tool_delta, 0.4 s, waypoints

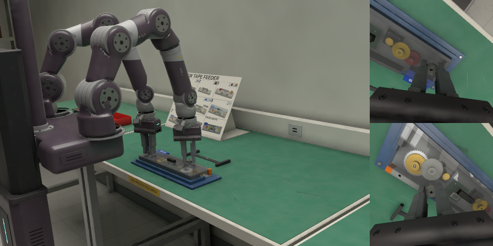R -16 473 1371, 0 100 0, -100 0 7, 20. L -167 473 1502, -1 100 0, -88 -1 48, 20. Base. Camera 527, -2 24 97, 100 6 0

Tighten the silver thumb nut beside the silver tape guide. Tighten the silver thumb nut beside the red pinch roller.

R500499500500500600480 L499499500500500603480 B500500500
